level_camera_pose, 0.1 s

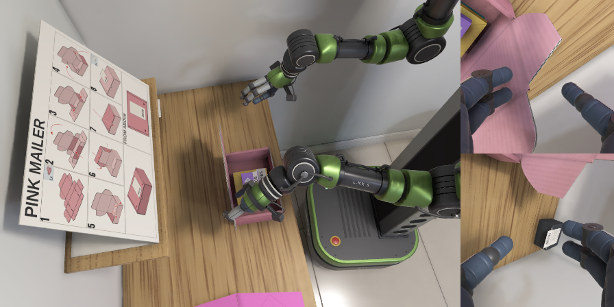R 18 920 617, -75 62 -24, -50 -77 -40, 49, tips 0 -34 145, 12 33 147, -12 33 146. L -34 916 280, -51 86 6, -59 -29 -75, 50, tips 0 34 145, 12 -33 147, -12 -33 146. Base. Camera 1966, -5 90 43, 100 5 0
R505730404425562476450423460049t500500500i500500500m500500500 L491729320449586506441471425050t500500500i500500500m500500500 B500500500

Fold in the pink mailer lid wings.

R504730403428563471462429441050
